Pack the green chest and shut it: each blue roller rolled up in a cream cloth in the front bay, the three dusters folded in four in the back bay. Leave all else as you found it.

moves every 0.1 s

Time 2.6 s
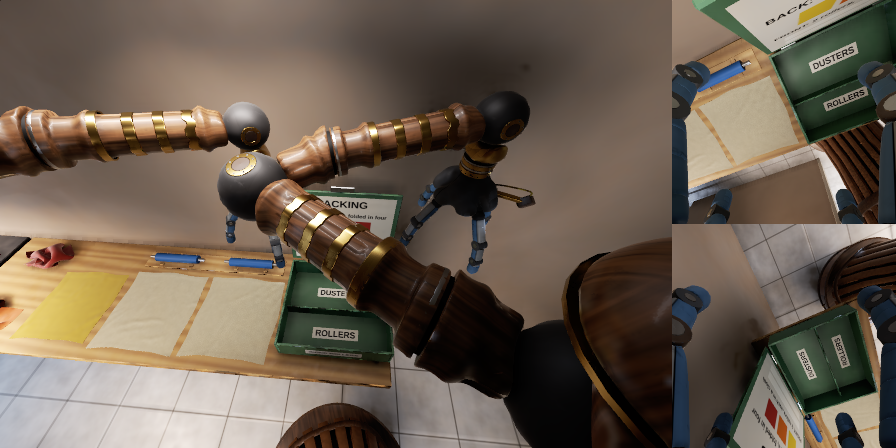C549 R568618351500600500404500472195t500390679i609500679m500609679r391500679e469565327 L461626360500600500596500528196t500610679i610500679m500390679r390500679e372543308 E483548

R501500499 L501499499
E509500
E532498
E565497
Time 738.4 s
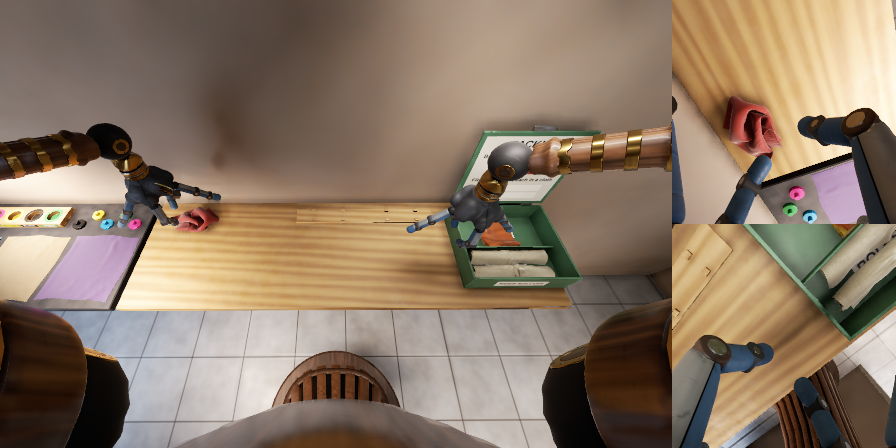C557 R593663351500600500500500400039t500471679i646500657m500530679r354500658e657533293 L369667374500600500537500407048t500534679i645500659m500466679r355500659e336554283 E500556

L484516508500492500500t500499500r498500498
L481519510500492500500
L480521510500492500500i500500499m500502500r501500501
L481522510501491500500t500498500i501500499r499500499
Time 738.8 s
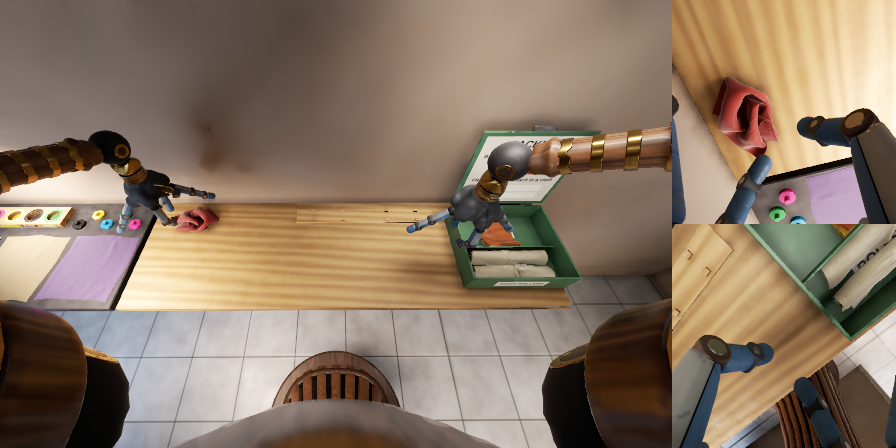C557 R593663351500600500500500400039t500471679i646500657m500530679r354500658e657533293 L361677378501600500549499413046t500533679i643500660m500467679r355500658e337561285 E500556

L483521509501491501500t500499500i501500499r501500501
L486520508500492501500t500499500i504500497r499500499
R501500499 L488519507500493501500i504500496
L490519507501495501500i503500497
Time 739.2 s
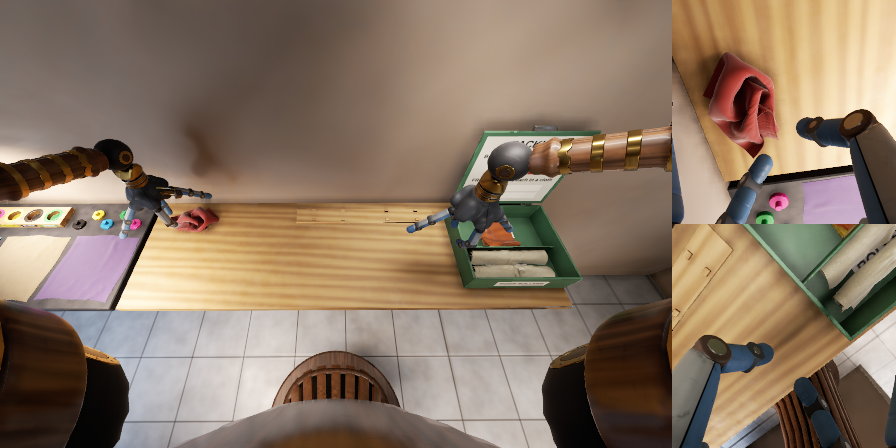C557 R593663351500600500500500400039t500471679i646500657m500530679r354500658e657533293 L354686382501600499559499419044t500532679i645500658m500468679r354500658e339568289 E500556

L491519507501496501500t500499500i499500500m500501500r501500501
L492519505501496500500i501500500r500501500
L492518505501495500500i499500501r502500501
L494517504500495500500t500499500i502500499m500501500r500500499
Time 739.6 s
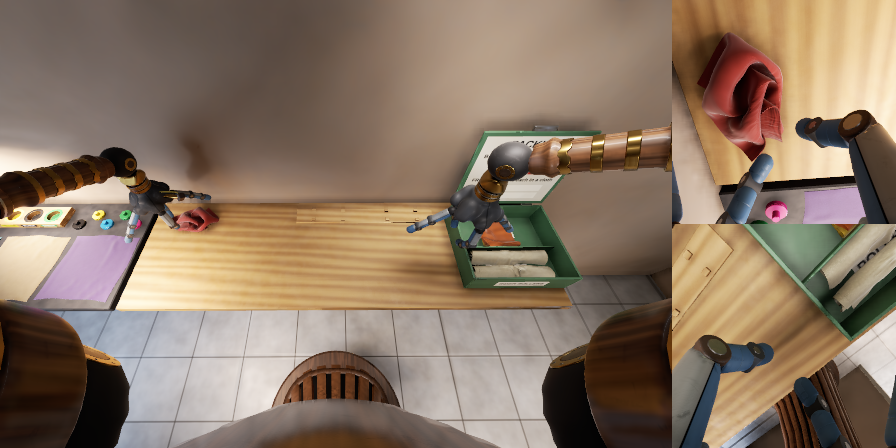C557 R593663351500600500500500400039t500471679i646500657m500530679r354500658e657533293 L351695385501600500564499423042t500531679i645500658m500469679r356500659e341575292 E500556

L496513503500496501500i499500501r501500501
L497509502501496501500i498500502m500501500r501500501
L498504501i500500499r499500499
L500500499i501500499
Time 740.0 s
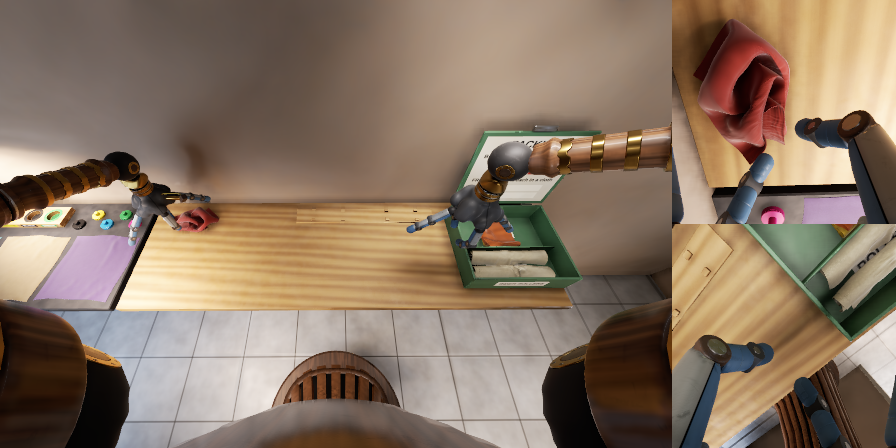C557 R593663351500600500500500400039t500471679i646500657m500530679r354500658e657533293 L349699386500600500568500426041t500530679i644500659m500470679r356500659e343578293 E500556

L501498498500500500500
L501498499
L501499499
L502501499501504501500t500499500i498500502m500501500r500500501
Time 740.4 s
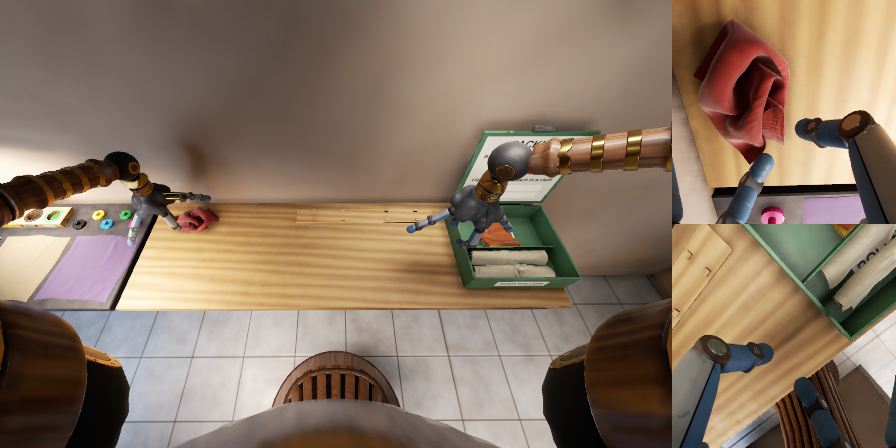C557 R593663351500600500500500400039t500471679i646500657m500530679r354500658e657533293 L349699386500600500567500426041t500530679i646500657m500470679r354500657e343578294 E500556

L503504498502508501500t500498500i501500500m500502500
L504505498502510501500t500499500i499500501
L504506498502510502500t500499500i498500502r502500502
L503507498502510502500i499500500r500499500
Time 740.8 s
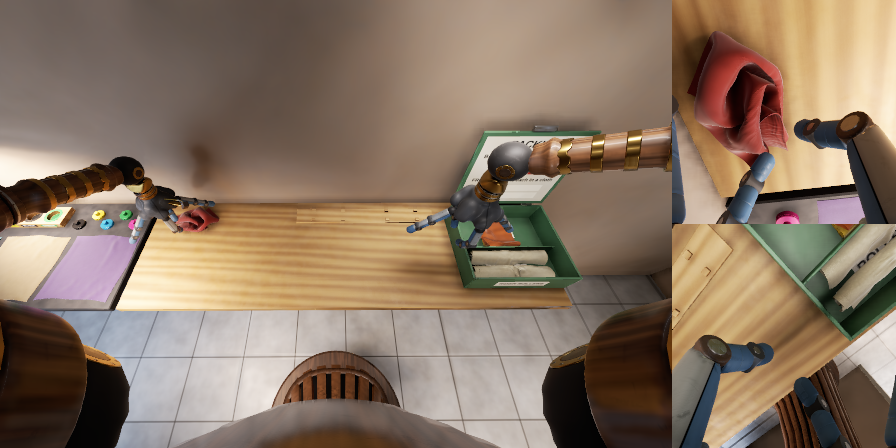C557 R593663351500600500500500400039t500471679i646500657m500530679r354500658e657533293 L351701386498600503555504417037t500529679i643500660m500472679r355500658e342579293 E500556

L503508498502509501500t500499500i501500499m500501500r501500501
L502507499501505501500t500498500i503500497m500502500r499500499
L501507499t500499500i503500497r500501500
L501507499i502500498r501500500
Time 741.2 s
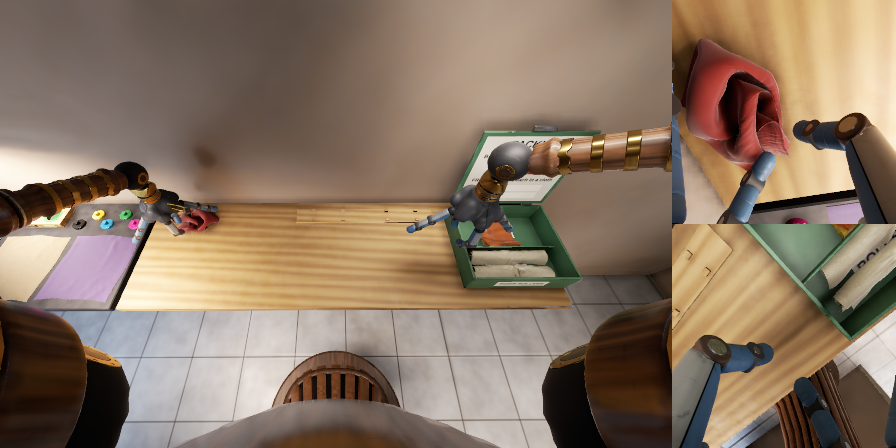C557 R593663351500600500500500400039t500471679i646500657m500530679r354500658e657533293 L351705386498600504550505413034t500527679i642500661m500473679r355500659e343581293 E500556

L501507499t500499500i504500497r499500499
L500506499i503500497m500501500r500500499
L500505499i504500496r497500497
L500504499t500499500r495500496
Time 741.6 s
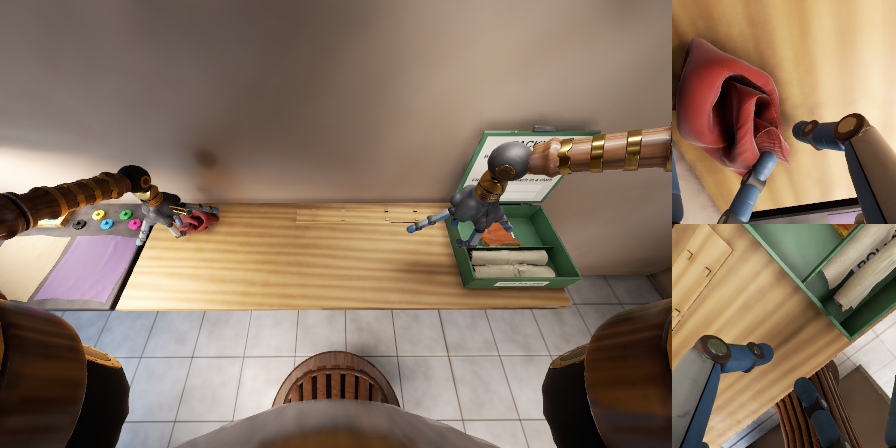C557 R593663351500600500500500400039t500471679i646500657m500530679r354500658e657533293 L351708386498600504550505413033t500526679i644500659m500474679r359500662e343583293 E500556

L501503499i502500498r497500497
L501502499r495500496
Lr498500498
hold
hold
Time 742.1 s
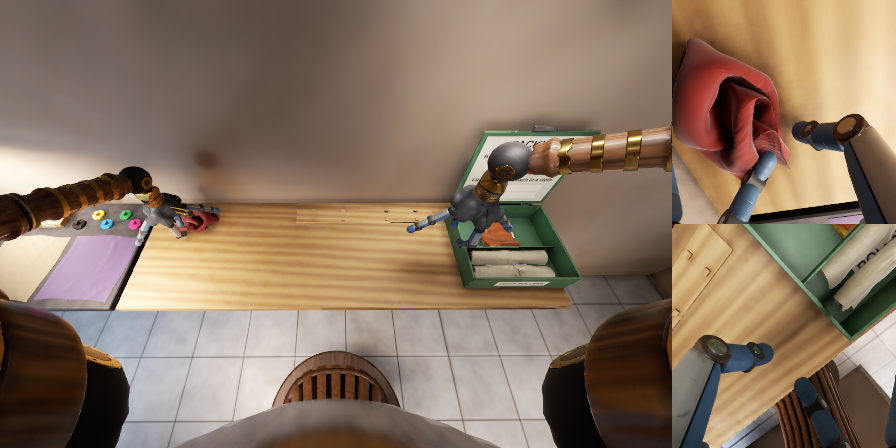C557 R593663351500600500500500400039t500471679i646500657m500530679r354500658e657533293 L351709386498600504550505413032t500526679i646500657m500474679r354500657e344584294 E500556

L500499499501501500500t500498499m500502499
L500499500t500494497i496500504m500509496r504500504
L500499500502500501500t500496500i501500500m500504500r500499500
L500499501t500496498i498500502m500506497r503500502
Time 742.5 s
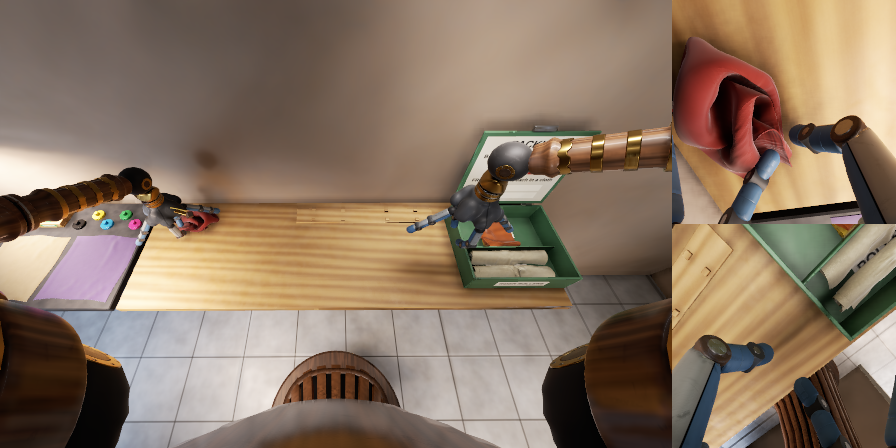C557 R593663351500600500500500400039t500471679i646500657m500530679r354500658e657533293 L351709386497600506549507413022t500521678i646500658m500480677r356500659e343584293 E500556

L499499501502500501500t500502502i501500499m500497502r499500499
L499499501502500501500t500498501m500502502
L499499501m500500503
L500498501501500501500t500496501m500503501
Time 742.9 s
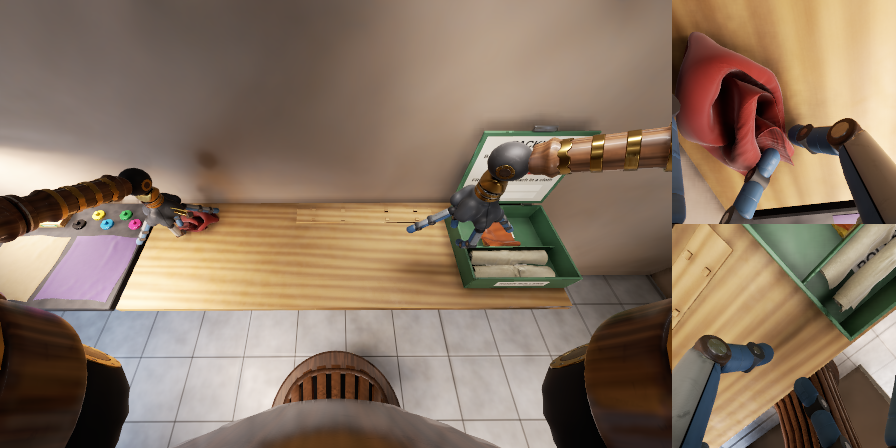C557 R593663351500600500500500400039t500471679i646500657m500530679r354500658e657533293 L350709387496600508549509413020t500519679i643500660m500480679r356500660e343583293 E500556

L500498501t500499500m500503499
L499499501t500494497i501500499m500510495r500500499
L499499502t500497500i503500497m500503500r498500498
L499499502t500497499m500504498
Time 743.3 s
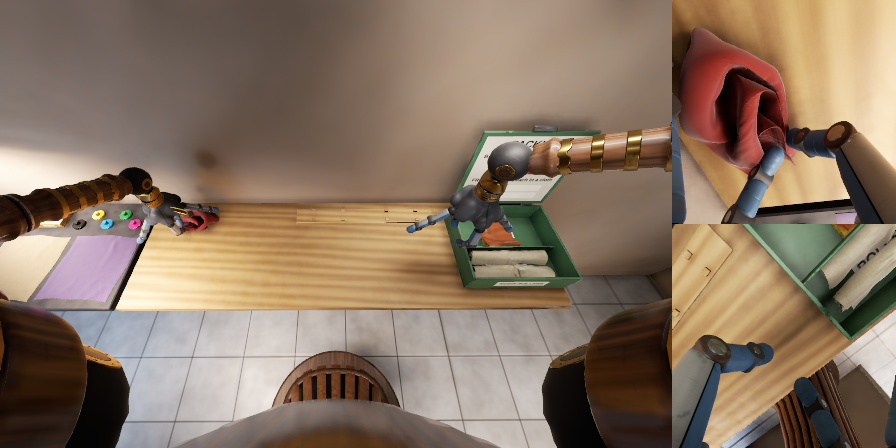C557 R593663351500600500500500400039t500471679i646500657m500530679r354500658e657533293 L350709388495599509549510413010t500515678i643500661m500486677r359500662e343583293 E500556

L499498501t500492495i500500499m500511493r499500499
L500498500t500483490i496500503m500523485r503500503
L500498500t500484490i493500505m500523485r507500505
Li494500505m500520487r508500506
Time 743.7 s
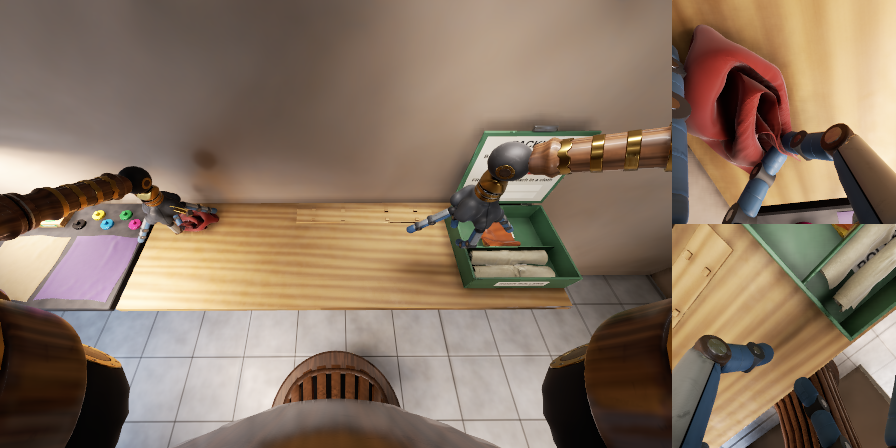C557 R593663351500600500500500400039t500471679i646500657m500530679r354500658e657533293 L349709389495599509549510413000t500511675i633500668m500491674r364500666e344584294 E500556

Li496500503r508500506
Lr508500505
L500499500i498500501r506500504
hold
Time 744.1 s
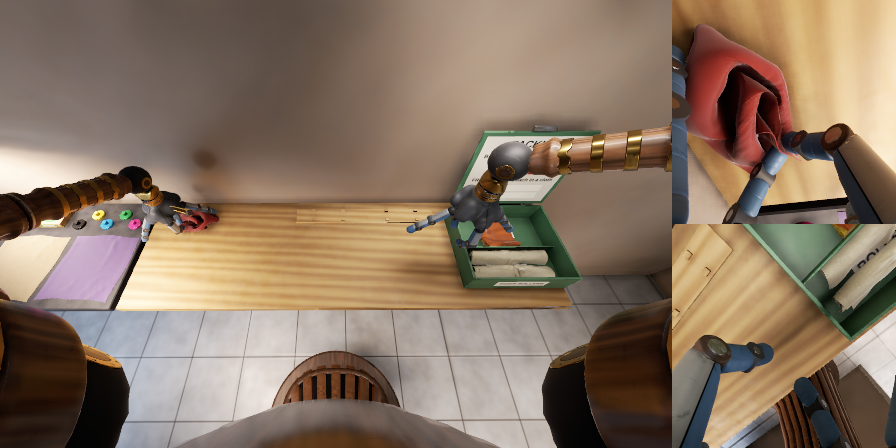C557 R593663351500600500500500400039t500471679i646500657m500530679r354500658e657533293 L349709389495599509549510413000t500511675i630500671m500491674r372500671e344584294 E500556

Lr505500503
Li496500502r504500502
Li495500503
Li495500503r502500501
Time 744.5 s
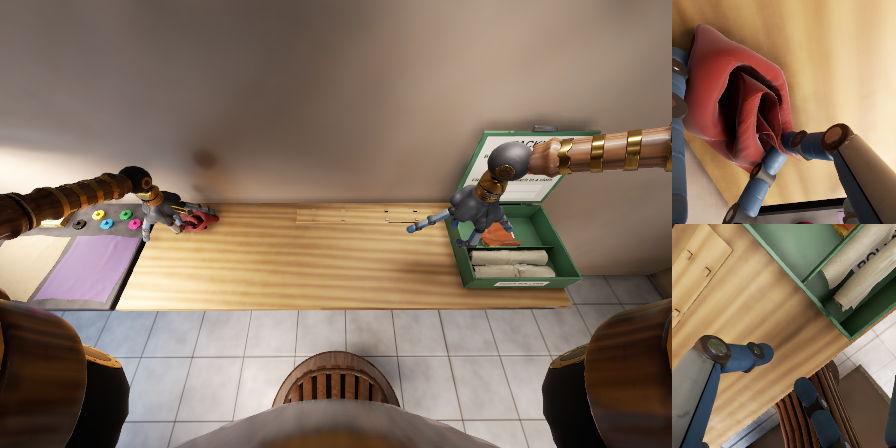C557 R593663351500600500500500400039t500471679i646500657m500530679r354500658e657533293 L349709389495599509549510413000t500511675i626500673m500491674r376500674e344584294 E500556

Li495500503r503500502
Lr504500502
Li498500501r502500501
hold
Li499500500r501500500
Li499500500
Li498500501r502500500
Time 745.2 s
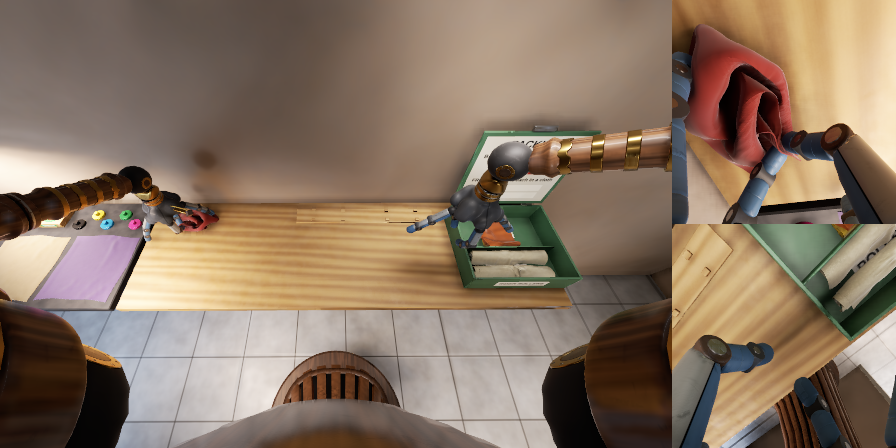C557 R593663351500600500500500400039t500471679i646500657m500530679r354500658e657533293 L349709389495599509549510413000t500511675i621500675m500491674r381500676e344584294 E500556

L501495498499500499500i497500501r503500501
L501491498497500498500i497500501r503500501
L501488498496500498500
L502486498496500498500i497500501
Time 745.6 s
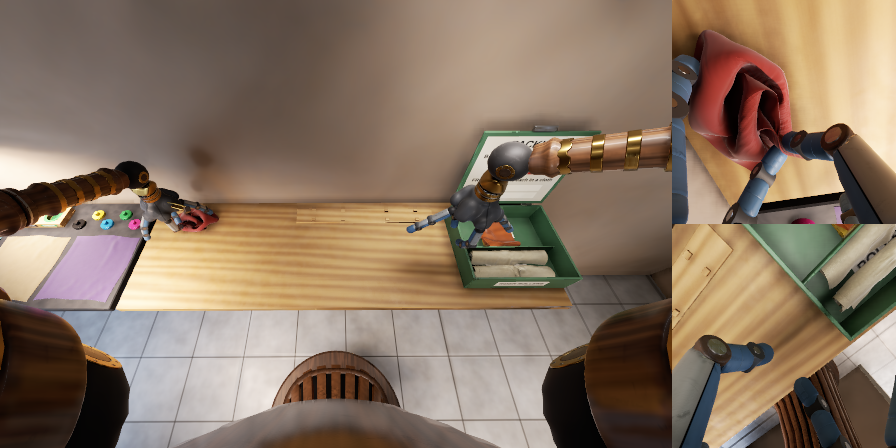C557 R593663351500600500500500400039t500471679i646500657m500530679r354500658e657533293 L350706389498600504549505413000t500511675i617500676m500491674r384500677e344582295 E500556

L502484497496500498500
L502484496496500498500
L503483495498499498500
L505482494
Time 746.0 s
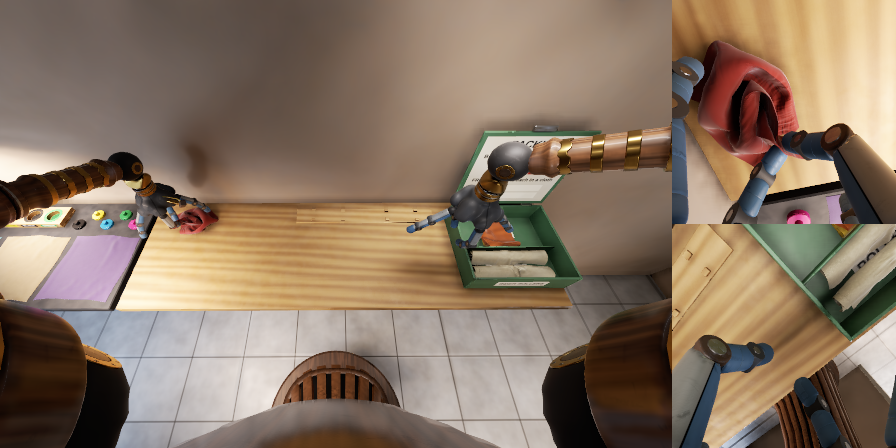C557 R593663351500600500500500400039t500471679i646500657m500530679r354500658e657533293 L351699387500600500550500413000t500511676i615500677m500491674r384500677e343579295 E500556

L505480493500499500500
L506478493500499500500
L507479492
L507481492499499500500
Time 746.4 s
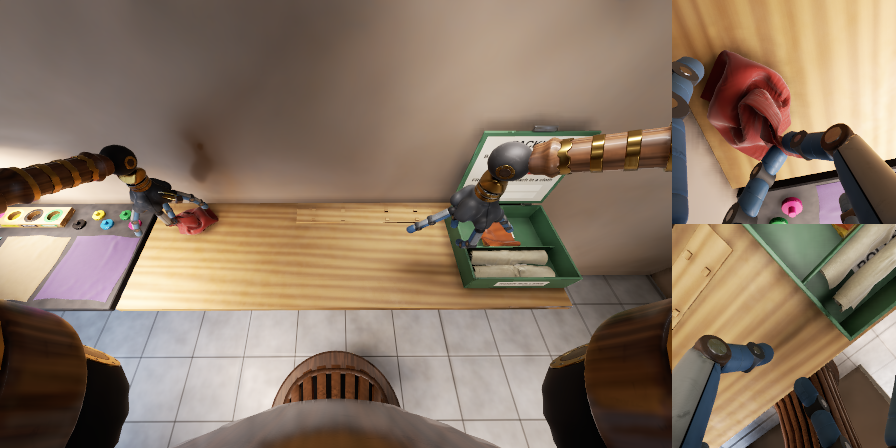C557 R593663351500600500500500400039t500471679i646500657m500530679r354500658e657533293 L353690384500600501551500414000t500511676i615500677m500491674r384500677e341572292 E500556

L506484493499498500500
L504487495
L503493497
hold
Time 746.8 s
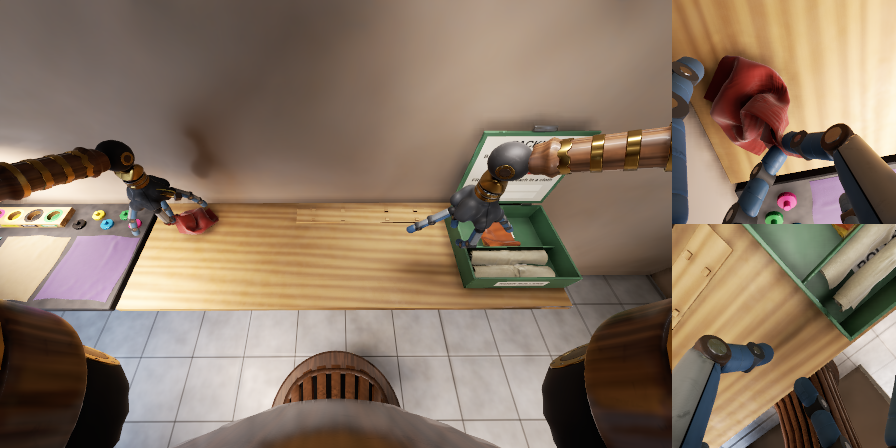C557 R593663351500600500500500400039t500471679i646500657m500530679r354500658e657533293 L355686383500600500552500415000t500511676i615500677m500491674r384500677e339568290 E500556

hold
L500499499
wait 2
R499499499500500501500 L502493497500499500500
R496499499500500503500 L505486495500497500500
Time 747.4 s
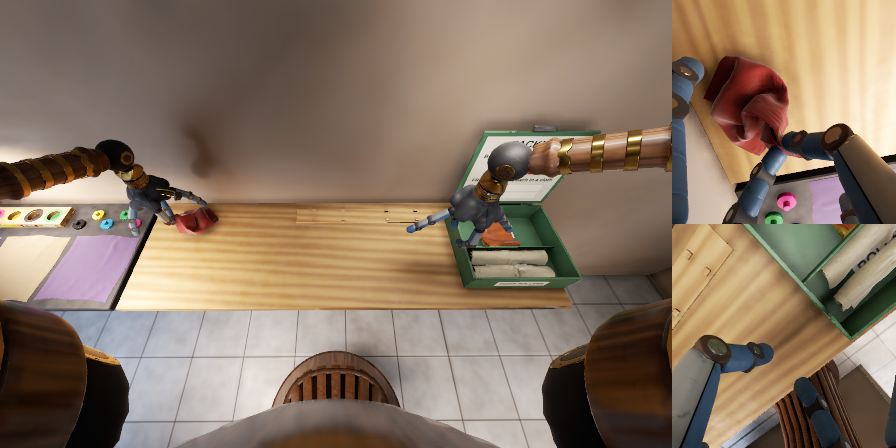C557 R593663351500600500500500400039t500471679i646500657m500530679r354500658e657533293 L355685382500600500553500415000t500511676i615500677m500491674r384500677e339567290 E500556

R494499498500500503500 L507481494501497500500
R492499498500500503500 L509478493500497500500
R490498499500500503500 L511476492500497500500
R489498499500500504500 L513474492500497499500e497489493
